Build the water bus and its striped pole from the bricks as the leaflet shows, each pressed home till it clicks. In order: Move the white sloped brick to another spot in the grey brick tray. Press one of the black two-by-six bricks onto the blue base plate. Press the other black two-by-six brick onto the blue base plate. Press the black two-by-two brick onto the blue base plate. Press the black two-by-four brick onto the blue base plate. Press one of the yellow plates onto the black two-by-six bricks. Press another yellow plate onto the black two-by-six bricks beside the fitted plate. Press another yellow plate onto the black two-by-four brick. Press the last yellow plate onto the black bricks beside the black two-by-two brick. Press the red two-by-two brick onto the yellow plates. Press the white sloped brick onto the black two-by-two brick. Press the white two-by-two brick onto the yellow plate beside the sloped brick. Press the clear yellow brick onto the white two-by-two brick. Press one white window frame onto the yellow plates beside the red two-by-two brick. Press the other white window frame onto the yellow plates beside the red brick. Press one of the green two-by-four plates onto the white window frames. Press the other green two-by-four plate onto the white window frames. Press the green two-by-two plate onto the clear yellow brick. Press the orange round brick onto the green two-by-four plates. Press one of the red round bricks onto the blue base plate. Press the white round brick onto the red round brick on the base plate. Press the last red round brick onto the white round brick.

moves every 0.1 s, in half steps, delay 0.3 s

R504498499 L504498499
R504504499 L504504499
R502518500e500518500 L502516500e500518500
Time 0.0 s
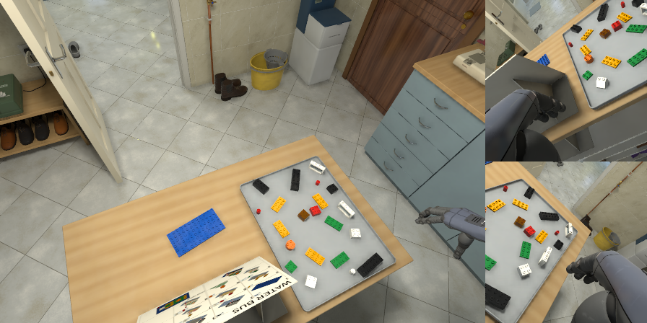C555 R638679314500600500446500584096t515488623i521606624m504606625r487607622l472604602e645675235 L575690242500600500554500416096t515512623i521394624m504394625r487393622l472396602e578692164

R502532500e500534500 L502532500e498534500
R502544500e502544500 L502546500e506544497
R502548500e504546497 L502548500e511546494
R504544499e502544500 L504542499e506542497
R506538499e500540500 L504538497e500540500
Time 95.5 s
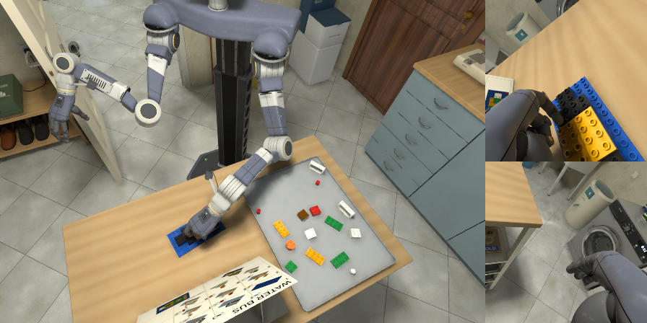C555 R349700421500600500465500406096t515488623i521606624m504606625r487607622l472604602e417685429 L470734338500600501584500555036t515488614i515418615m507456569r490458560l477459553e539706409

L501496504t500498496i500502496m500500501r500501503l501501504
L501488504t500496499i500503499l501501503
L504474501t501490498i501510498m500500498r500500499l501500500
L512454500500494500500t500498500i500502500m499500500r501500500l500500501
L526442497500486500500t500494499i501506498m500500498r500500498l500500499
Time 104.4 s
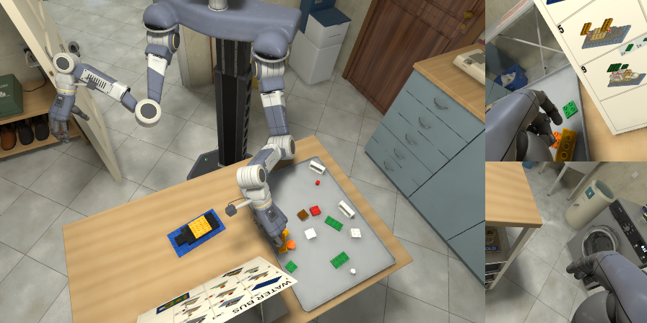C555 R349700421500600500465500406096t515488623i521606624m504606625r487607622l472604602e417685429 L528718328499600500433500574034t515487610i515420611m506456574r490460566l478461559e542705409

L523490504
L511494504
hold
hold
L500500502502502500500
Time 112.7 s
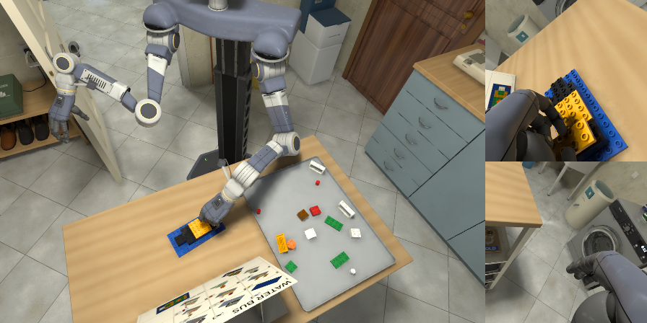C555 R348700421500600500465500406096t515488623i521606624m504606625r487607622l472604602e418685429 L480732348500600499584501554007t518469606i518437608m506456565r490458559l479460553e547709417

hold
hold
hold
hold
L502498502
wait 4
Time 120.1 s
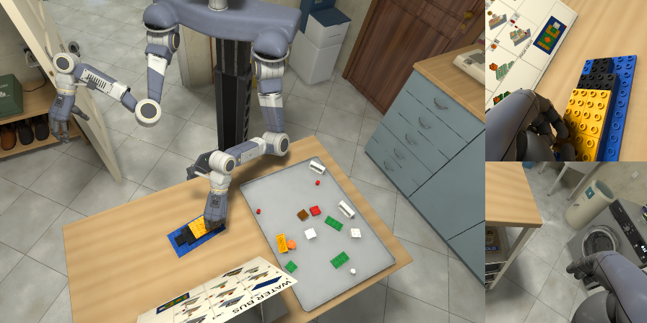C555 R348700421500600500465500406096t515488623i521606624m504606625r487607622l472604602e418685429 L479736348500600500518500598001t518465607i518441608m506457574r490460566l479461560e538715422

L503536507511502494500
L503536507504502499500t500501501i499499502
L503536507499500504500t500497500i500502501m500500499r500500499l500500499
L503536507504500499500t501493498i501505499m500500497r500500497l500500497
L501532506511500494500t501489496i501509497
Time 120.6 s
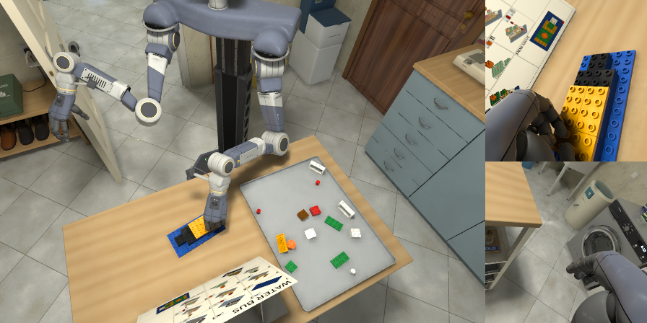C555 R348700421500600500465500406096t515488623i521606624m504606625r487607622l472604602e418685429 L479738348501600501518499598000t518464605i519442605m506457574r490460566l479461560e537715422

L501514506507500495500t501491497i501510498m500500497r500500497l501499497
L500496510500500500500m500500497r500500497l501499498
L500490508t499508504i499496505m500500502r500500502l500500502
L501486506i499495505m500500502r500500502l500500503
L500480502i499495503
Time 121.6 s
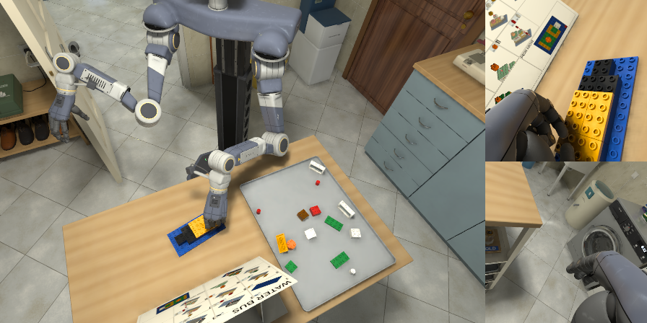C555 R348700421500600500465500406096t515488623i521606624m504606625r487607622l472604602e417685429 L479734348500600500518500598000t517465606i518441608m507457573r490460565l479460559e537715422

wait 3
Lt501503505i499495506
Lt501516515i497481516
Lt500530518i496464517
Lt498540512i498464509
Lt498531503i500471500
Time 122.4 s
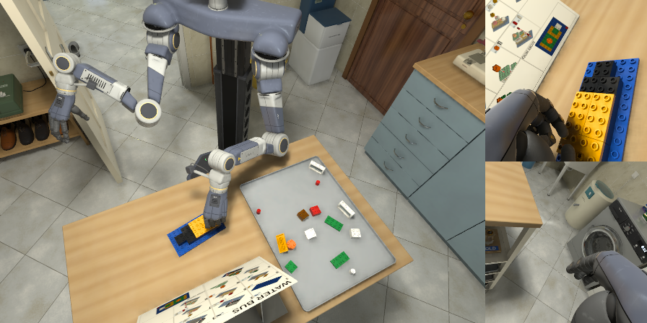C555 R348700421500600500465500406096t515488623i521606624m504606625r487607622l472604602e418685429 L479734348500600500518500598004t518467609i518438612m507457574r490460566l479461560e537714421

Lt498518498
Li501495498
Li500496499
L500498502
L500494502t500491501i500508501
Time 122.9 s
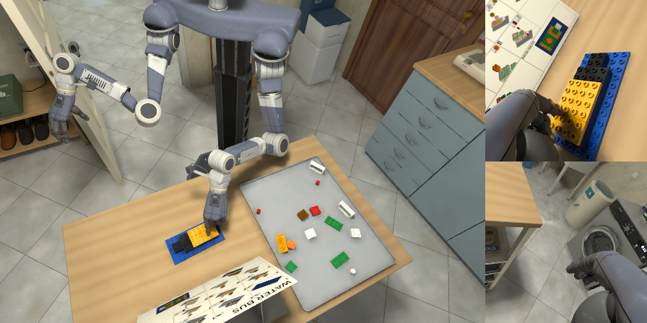C555 R348700421500600500465500406096t515488623i521606624m504606625r487607622l472604602e418685429 L479734348500600500518500598068t516511624i515397625m507457574r490460566l479461560e537714421

L502486502i500509501
L514474497499498504500i500508501
L533466492500496508500t500495500i500505500
L559464487503494514500t500495501i500505501e525498503
L584470482504490520500t500483501i501517501m500500498r500499498l500500498e533502514
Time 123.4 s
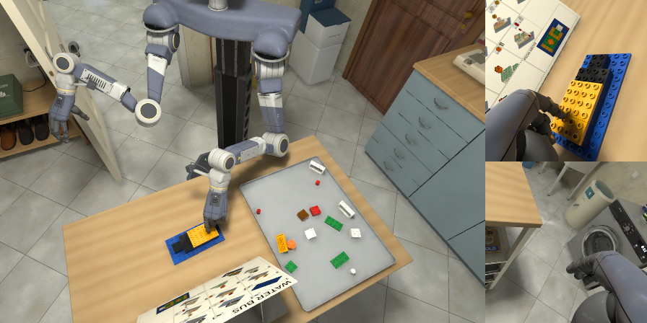C555 R348700421500600500465500406096t515488623i521606624m504606625r487607622l472604602e418685429 L479732348500600500518500598058t516504624i515404625m507457574r490460566l479461560e537714421

L598478478502488524500t500494500i500505500m500499500r500499500l501500500e531506525
L601484477503486526500t500487500i500511500m500500498r500499498l500499498e528506527
L603486476501486526500t499508499i499491499m500500501r500500502l500500501e525504524
L603488476501486526500e524502518
L603488476499486527500e523498512
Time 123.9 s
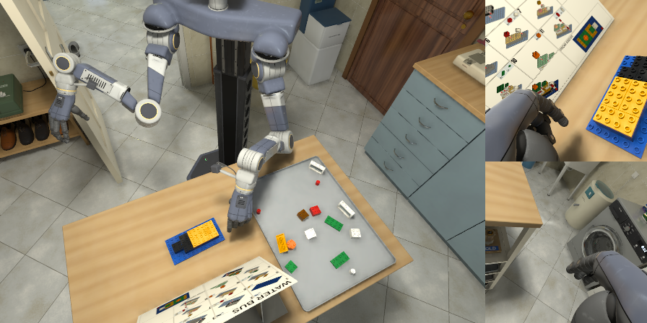C555 R349700421500600500465500406096t515488623i521606624m504606625r487607622l472604602e417685429 L499724342483598501509500600040t516491625i516416626m507456573r490459565l479461559e544715424

L603486476499486525500
L601488477499486525500
L601492477499486525500
L592506481498488521500
L576522484497490517500
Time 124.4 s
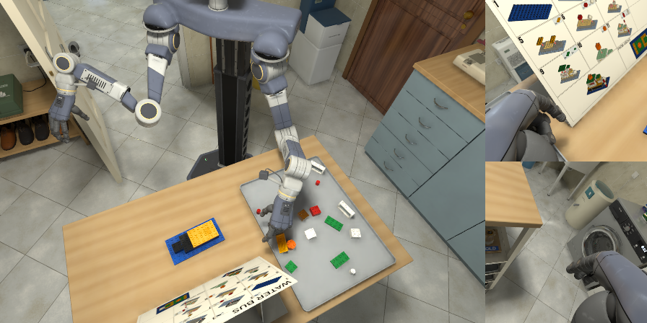C555 R349700421500600500465500406096t515488623i521606624m504606625r487607622l472604602e417685429 L526720335459591498495501600051t515499624i515408625m507457574r490460566l478461560e550715429

L553534490498492513500
L524540496
L506538501
L498526502498500500500
L498512502
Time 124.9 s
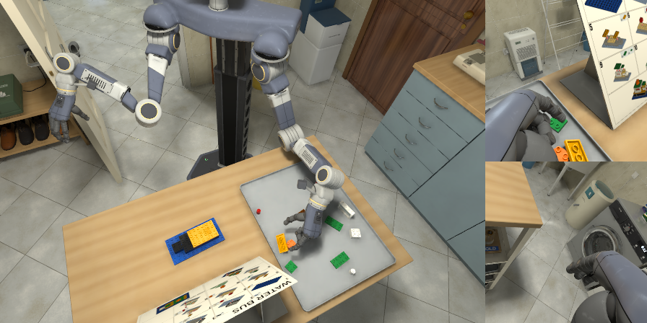C555 R349700421500600500465500406096t515488623i521606624m504606625r487607622l472604602e417685429 L546725330444583492486500599051t515499624i515408625m507457574r490460566l478461560e554713429

hold
hold
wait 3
L497498505
hold
hold
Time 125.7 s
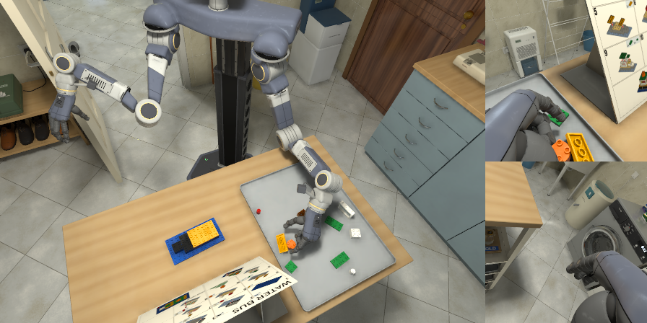C555 R349700421500600500465500406096t515488623i521606624m504606625r487607622l472604602e417685429 L546730330444582491486501599051t515499624i515408625m507457574r490460566l478461560e553715431

hold
L494508501
L486516501
L482524499
L482528499
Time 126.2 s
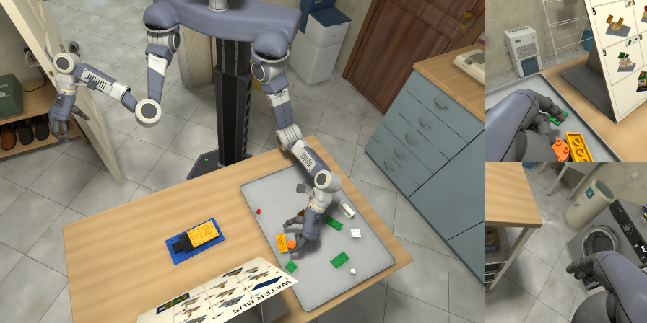C555 R349700421500600500465500406096t515488623i521606624m504606625r487607622l472604602e417685429 L546730330444582491486501599051t515499624i515408625m507457574r490460566l478461560e553715431

L486528501
L492522501
L498514502
L500508502e507498503
hold
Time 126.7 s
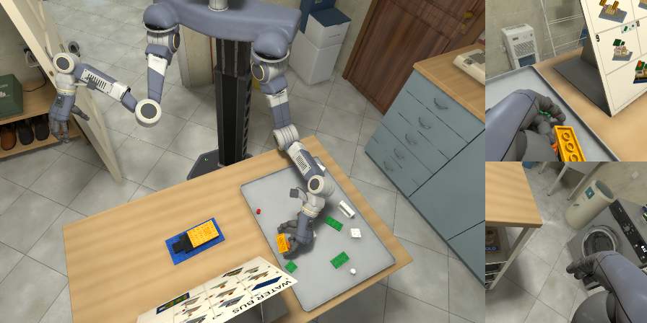C555 R349700421500600500465500406096t515488623i521606624m504606625r487607622l472604602e417685429 L542738329444582492486501599051t515499624i515408625m507457574r490460566l478461560e550717432

hold
hold
Lt500495500i500504500
Li500505500
Lt500495500i500505500
Lt500495500i500505500
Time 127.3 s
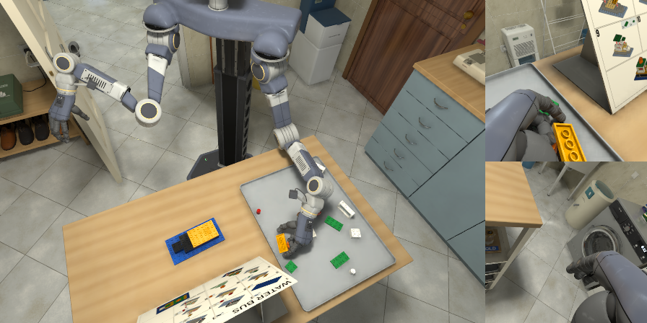C555 R349700421500600500465500406096t515488623i521606624m504606625r487607622l472604602e418685429 L542739329444583491486501599051t515499624i515408625m507457574r490460566l478461560e550717433

Lt500495500i500505500
Lt500495500i500505500
Lt500499500i500502500
Lt501495500i501506500m500500499r500500498l501500499
Lt501493500i501507500m500500497r500500497l501500497
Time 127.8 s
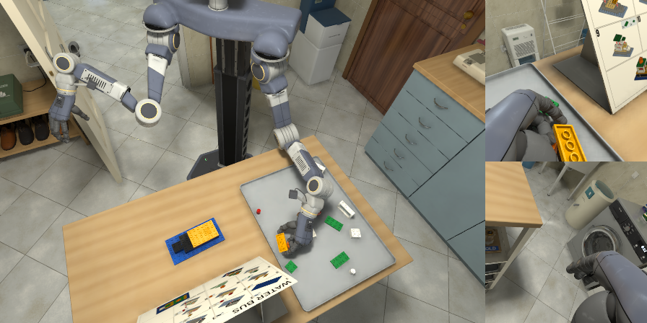C555 R349700421500600500465500406096t515488623i521606624m504606625r487607622l472604602e418685429 L542739329444583491486501599040t515492624i515416625m507457574r490460566l478461560e550717433

Lt501492500i501508500
Lt500492500m500500497r500500497l501500497
Lm500500497r500500497l500500497
Lm500500497
Lm500500497r500500497l500500498
hold
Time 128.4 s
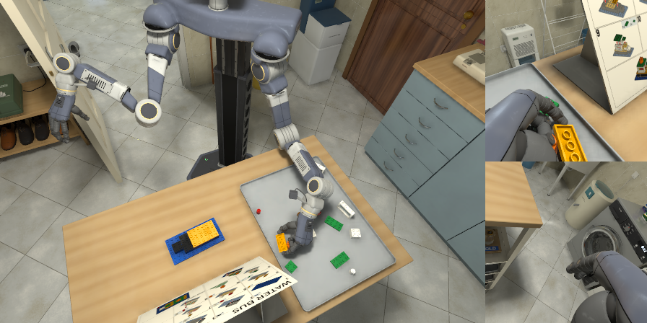C555 R349700421500600500465500406096t515488623i521606624m504606625r487607622l472604602e418685429 L542739329444583491486501599039t515491624i515417625m507457570r490459563l479461556e551717433

Lm500500497r500500497l500499498
hold
hold
Lt501492500m500499499r500499498l500499499
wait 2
L499496504
L499490504
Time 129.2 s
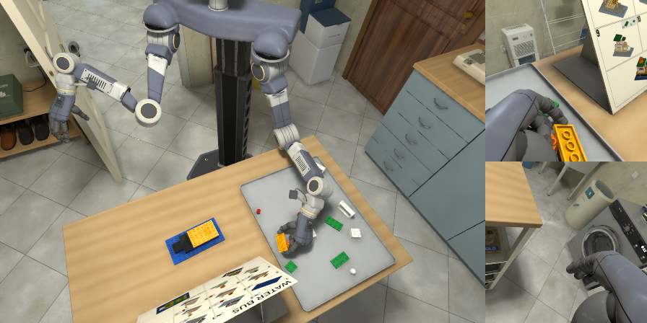C555 R349700421500600500465500406096t515488623i521606624m504606625r487607622l472604602e418685429 L542739329444583491486501599039t515491624i515417626m507456565r490459558l478460552e551717433

L501480504500500500500
L501468504500500498500
L499464506500500492500
L496464511503500485500
L495470515504500479500
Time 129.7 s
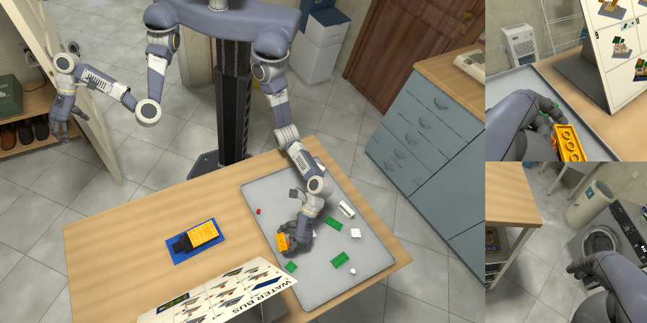C555 R349700421500600500465500406096t515488623i521606624m504606625r487607622l472604602e417685429 L542737330444583492486501599040t515491625i515417626m507456564r490458557l478459552e551716433

L493478518503500475500
L492486520503500473500
L492488522504500469500
L492490524505500464500
L490492524505500464500
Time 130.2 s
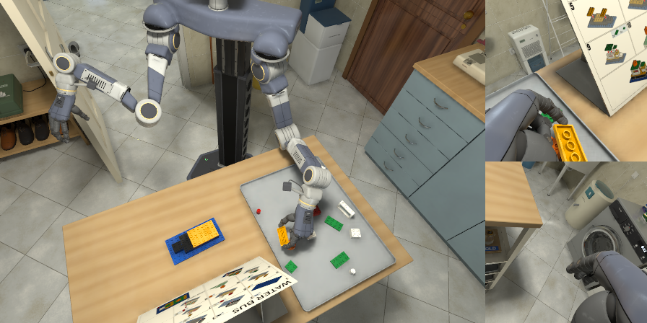C555 R349700421500600500465500406096t515488623i521606624m504606625r487607622l472604602e417685429 L541729332458590493486501599040t515491625i515417626m507456564r490458557l478459552e552716432

L492496520505500464500
L492498514505500464500
L494498511506500466500
L494498513506500468500
L493500518505500471500
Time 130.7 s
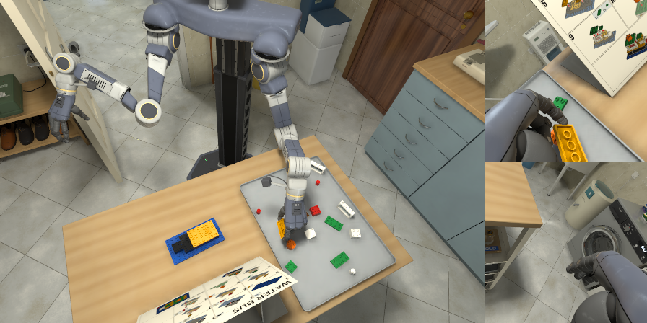C555 R349700421500600500465500406096t515488623i521606624m504606625r487607622l472604602e418685429 L540728338489599498486501599040t515491625i515417626m507456564r490458557l478459552e550716432

L494502520503500473500
L494504520503500475500e502498498
L493504518505500475500
L497506517504500477500
L495508515503500481500
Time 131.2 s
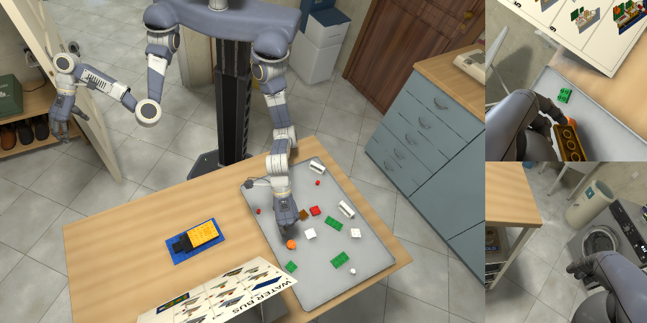C555 R349700421500600500465500406096t515488623i521606624m504606625r487607622l472604602e418685429 L540728342519598502486501599040t515491625i515417626m507456564r490458557l478459552e549716431

L495512515503500481500
L496512513503500483500
L498516511503500485500
L498522509502500487500
L497524507500500492500
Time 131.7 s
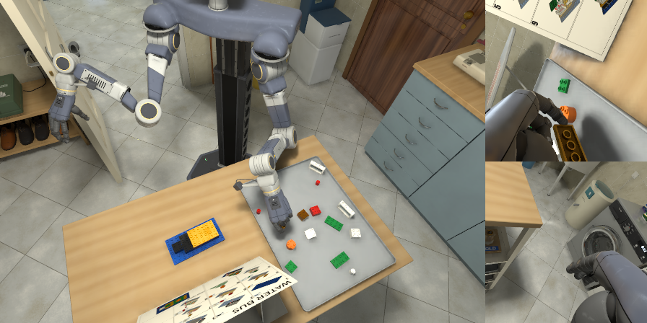C555 R349700421500600500465500406096t515488623i521606624m504606625r487607622l472604602e418685429 L539730346539592505486500599040t515491625i515417626m507456564r490458557l478459552e548717432

L499524504501500496500
L501522504
L501516504
L500510502
L500506502
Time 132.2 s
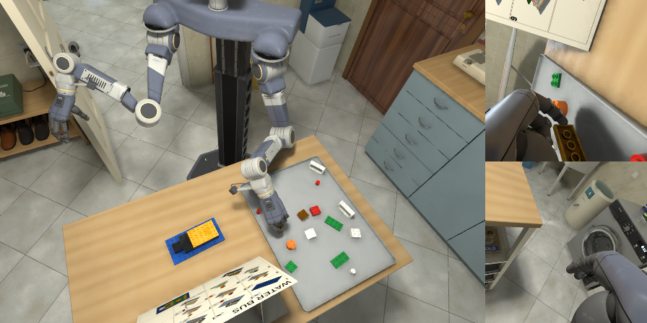C555 R349700421500600500465500406096t515488623i521606624m504606625r487607622l472604602e418685429 L539736348548588507486500599040t515491625i515417626m507456564r490458557l478459552e546718434

L498502502
L496502501
L496502501
L494502501
L492502501
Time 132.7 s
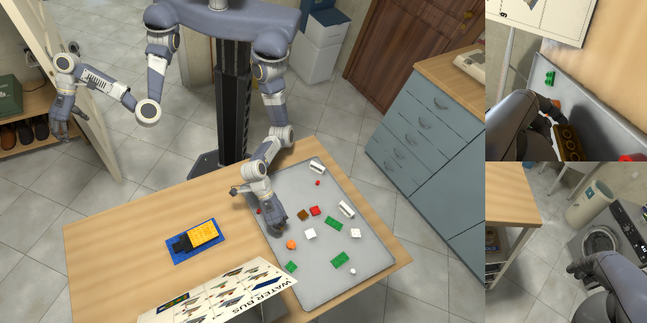C555 R349700421500600500465500406096t515488623i521606624m504606625r487607622l472604602e418685429 L539739348548588507486500599040t515491625i515416626m507456564r490458557l478459552e546719436

L492502501
L494504501
L494504501
L492506501
L494506501
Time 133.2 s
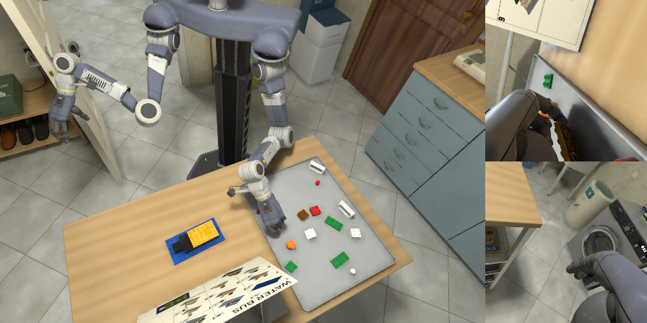C555 R349700421500600500465500406096t515488623i521606624m504606625r487607622l472604602e418685429 L537739348548588507486500599039t514491624i515416626m507456564r490458557l478459552e545719435

L496504501
hold
hold
L500500502500500500500t503493500i501508500r500499500
hold
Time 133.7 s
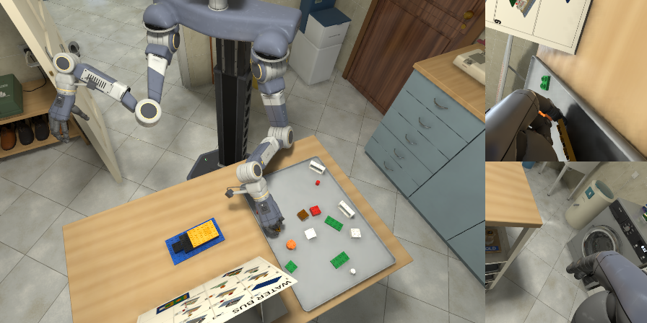C555 R349700421500600500465500406096t515488623i521606624m504606625r487607622l472604602e418685429 L536741347548587507486500599039t514491624i514417625m507456564r490458557l478459552e545719434

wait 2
Lt502494500i500506500
Lt501497500i500503500
Lt500501500i500499500
Lt500502500i500498500
Lt500503500i500497500
Lt500504500i500496500
Lt501509500i501490500m500501504r500502502l500501502
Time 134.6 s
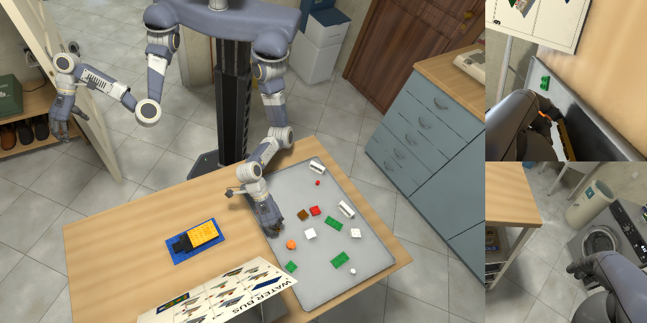C555 R349700421500600500465500406096t515488623i521606624m504606625r487607622l472604602e417685429 L536741347548587507486500599041t514492624i514416625m507456564r490458557l478459552e545719434

Lt501510500i501489500m500500506r500502504l501502503
Lt501507500i501491500m500501507r500503504l501501505
Lt501501500i501495499m500500506r500500505
Lt500498500i500501500r500500504l500501503
Li500503500r500499503l500500502
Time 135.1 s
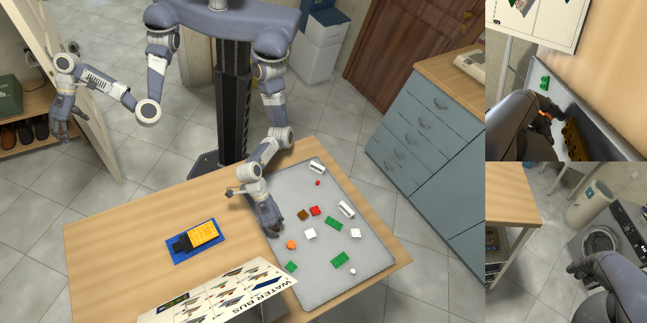C555 R349700421500600500465500406096t515488623i521606624m504606625r487607622l472604602e417685429 L535741347548587507486500599056t514502625i515405626m507456569r490460560l479461554e545719434

Lt501498500i500503500l500500502
Lt501500500i500501500r500500501
Lt500492501i500508501
Lt501485501i501515501m500500497r500500497l500500497
Lt501487501i501512501l501500497
L500500502t501495500i500505500m500500497
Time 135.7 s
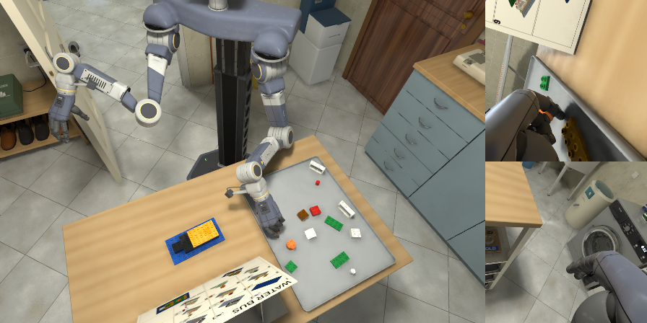C555 R349700421500600500465500406096t515488623i521606624m504606625r487607622l472604602e417685429 L536741347548587507486500599055t515501624i515405625m507456574r491460565l479461559e545719435

Lt501498499m500500497r499500497l501499498
L500496502t501505499i500495499m500500497
L500490502m500500499r500499499l500499499
L500478502t500508500i500493500m500500502r500500502l500500502
L500464502t500506500i500495500m500500506r500500505l500501504
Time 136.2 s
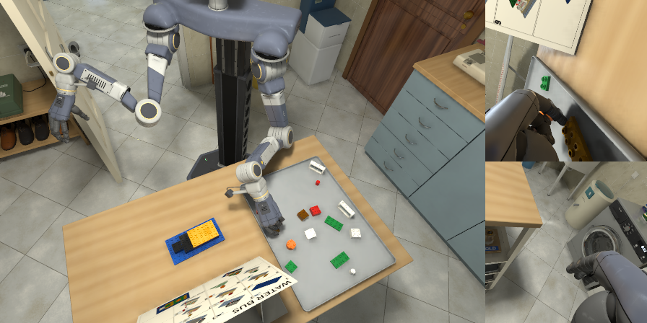C555 R349700421500600500465500406096t515488623i521606624m504606625r487607622l472604602e418685429 L535740347548587507486500599040t515491625i515415626m507456569r490460561l479460555e545719434

L500454502i500496500l500501504
L500450502t500502500r500500502
L500460502r500500501
L500474502
L500486502
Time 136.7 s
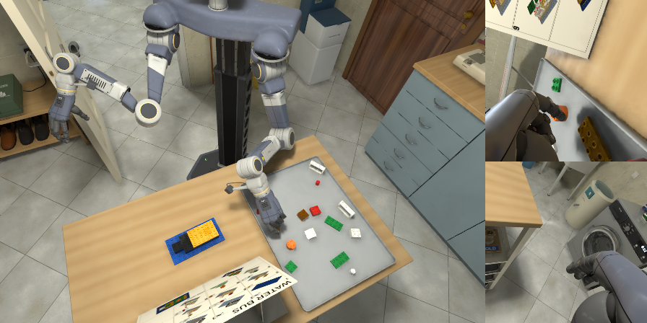C555 R349700421500600500465500406096t515488623i521606624m504606625r487607622l472604602e417685429 L535732347548587507486500599053t515500625i515406626m507456574r490460565l479461559e546717431

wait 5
L502500502
hold
hold
hold
Lt500501500i500499500
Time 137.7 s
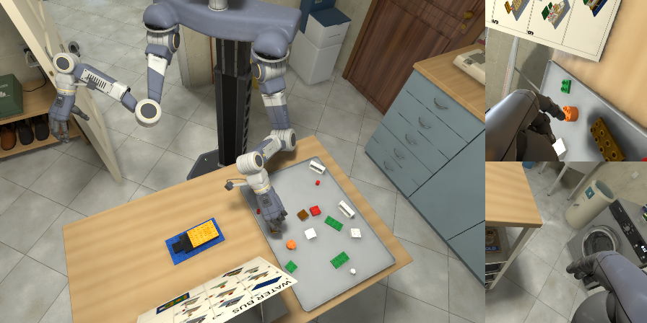C555 R349700421500600500465500406096t515488623i521606624m504606625r487607622l472604602e417685429 L536727347548587507486500599054t515501625i515406626m507456574r490460566l479461559e547716428

Lt500504500i500495500
Lt500508499i500491499
Lt500510498i500491498
hold
Li500497499
Lt500502500
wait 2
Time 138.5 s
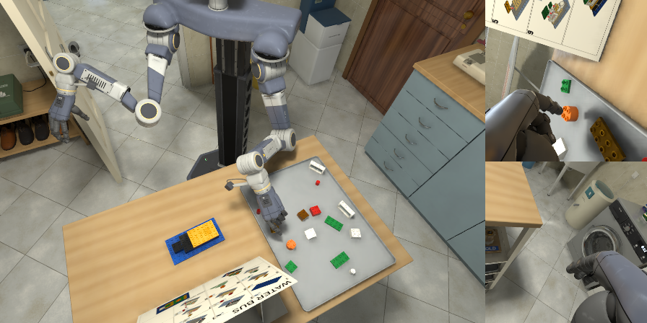C555 R349700421500600500465500406096t515488623i521606624m504606625r487607622l472604602e417685429 L536727347548587507486500599070t515511623i515395624m507456574r490460566l479461559e547716428

hold
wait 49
L500500502498500502500t500494502i500512502
L500500502499500504500t500488501i500518498
L500500502499500506500i500516496
L502502502499500506500t500490499i500512487
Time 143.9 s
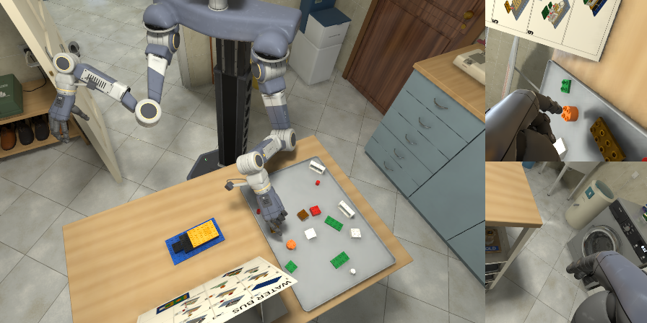C555 R349700421500600500465500406096t515488623i521606624m504606625r487607622l472604602e417685429 L536727347548588507486500599071t515512623i515395624m507456574r490460566l479461559e547716428

L502504502498500511500t500491495i500505492
L503504504498500513500t500489489i500504492
L503506504499500514500t500494493i500502496
L503506504497500519500t500497494
L505508503496500521500t500497497i500501500
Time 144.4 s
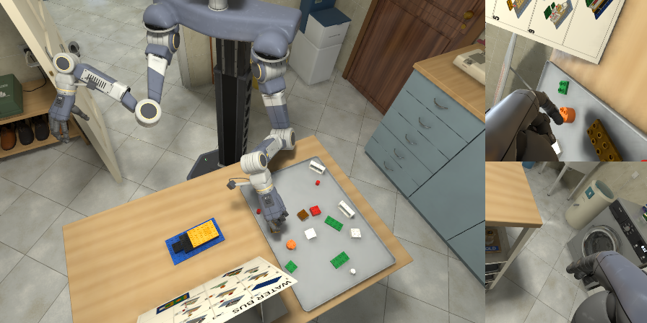C555 R349700421500600500465500406096t515488623i521606624m504606625r487607622l472604602e417685429 L536728347541591506486500599042t515494622i515418614m507456574r490460566l479461559e546717430

L504508501496502521500t500493498i501506499m500500498r500500499l500500499
L504508501498502521500t500498496i500501500m499500500r500500501l500500501
L503510504498500521500t500497500i501504498m500500499r500500499l500500499
L503510504496500521500t500502498i500496500m500500501r500500501l500500501
L503508504495500519500t500501498
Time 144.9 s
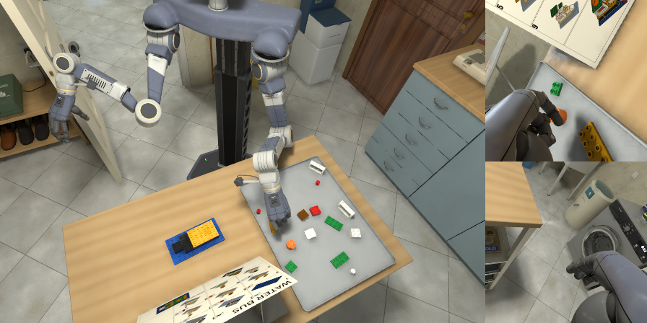C555 R349700421500600500465500406096t515488623i521606624m504606625r487607622l472604602e417685429 L536731347524597503486500599031t515485613i516423611m507456573r490460565l479461559e546719434

L505508503497500517500t500502497
L503512504499500516500
L500522502498500513500
L502530502499500506500e497504517
L501530504499500504500
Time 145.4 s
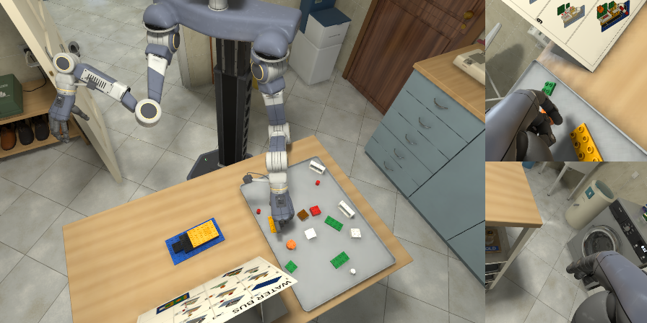C555 R349700421500600500465500406096t515488623i521606624m504606625r487607622l472604602e417685429 L536734348506600501486500599033t515486610i516420610m506456574r490460566l478461560e544720439

L501526504499500504500
L500522502
L500516502
L500508502
L500508502
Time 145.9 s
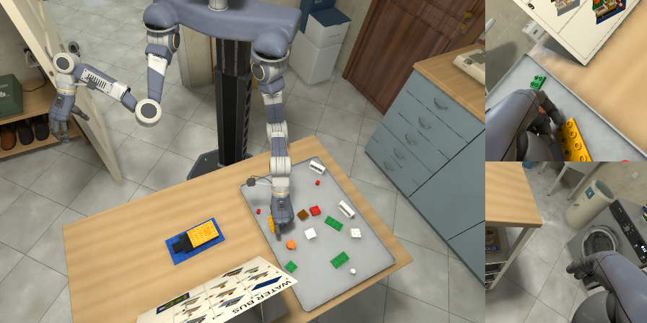C555 R349700421500600500465500406096t515488623i521606624m504606625r487607622l472604602e418685429 L536742348499600500487499599034t515487609i516419610m506456574r490460566l478461560e543722444

L500508502i499500501
hold
Lt500500501
hold
Lt501498499i500501499
Lt501494499i501506499m500500499r500500499l501500499
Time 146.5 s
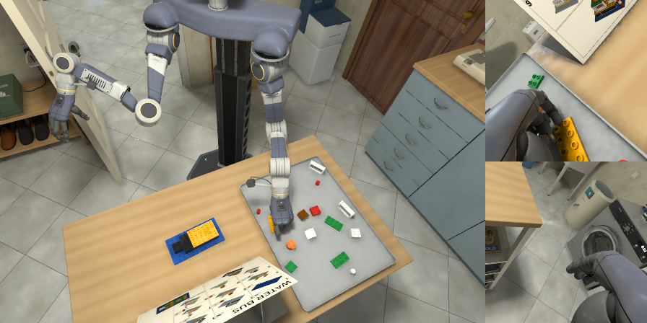C555 R348700421500600500465500406096t515488623i521606624m504606625r487607622l472604602e418685429 L536743348499600499487500599033t515487609i515420610m506456574r490460566l478461560e542722445

Lt501489498i501511498m500500497r500500497l501500497
Lt501486497i502513496
Lt501488498i502511497m500500497r500500497l501500497
Lm500500497r500500497l501500497
Lt501490498i501509498m500500497r500500497
L501498504m500500497r500500497l500500498
L498488502m500500497r500500497l500500498
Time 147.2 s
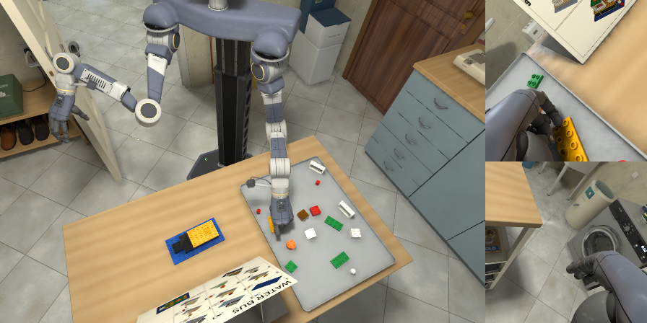C555 R348700421500600500465500406096t515488623i521606624m504606625r487607622l472604602e418685429 L535743348499600500487500599029t515484608i516423609m506456571r490460563l479461557e542722445

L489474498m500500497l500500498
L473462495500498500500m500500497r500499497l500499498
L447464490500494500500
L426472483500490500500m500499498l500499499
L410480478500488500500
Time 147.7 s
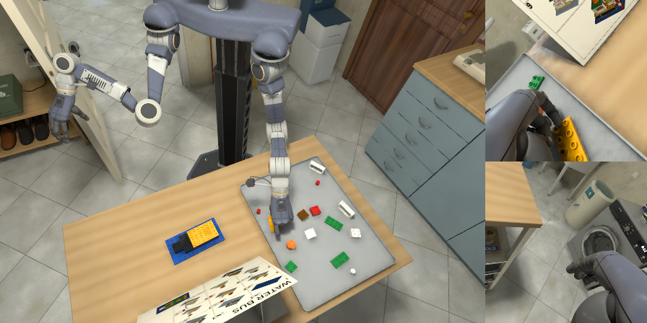C555 R349700421500600500465500406096t515488623i521606624m504606625r487607622l472604602e418685429 L535740347499600500487500599029t515484608i516423609m506456566r490460559l479461553e543722443

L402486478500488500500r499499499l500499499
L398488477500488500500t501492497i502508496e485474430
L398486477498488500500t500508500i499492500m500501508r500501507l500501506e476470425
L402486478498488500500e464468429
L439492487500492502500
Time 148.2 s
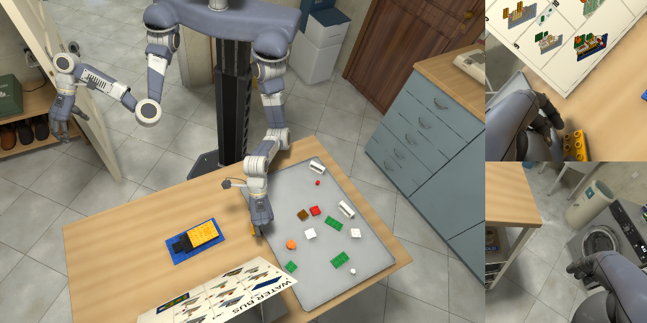C555 R349700421500600500465500406096t515488623i521606624m504606625r487607622l472604602e418685429 L514734342500600501478499597018t516476606i517430607m506455563r490459557l478459551e542718430

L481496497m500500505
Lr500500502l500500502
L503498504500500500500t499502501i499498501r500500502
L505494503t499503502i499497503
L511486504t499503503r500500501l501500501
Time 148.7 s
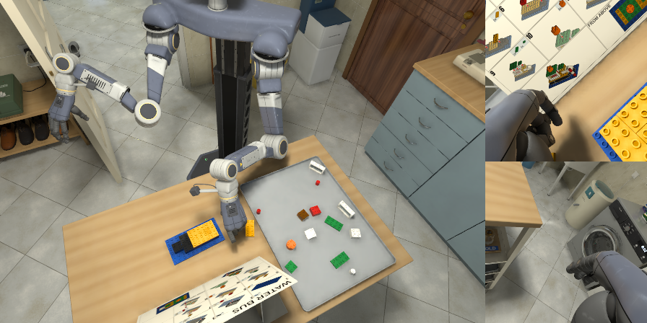C555 R348700421500600500465500406096t515488623i521606624m504606625r487607622l472604602e417685429 L494732337499600501470499595029t516483607i516422607m506456572r490460564l478460557e536712416

L529478513
L549474521t500501501
L564472527
L573472529
L566476526
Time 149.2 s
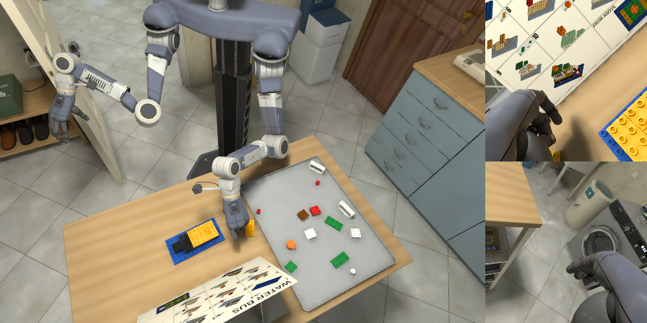C555 R348700421500600500465500406096t515488623i521606624m504606625r487607622l472604602e417685429 L497729339500600501470499595033t515487609i515419610m506456574r490460566l479461559e537712417

L551480523500500498500
L536486516
L522492510
L511494506
hold
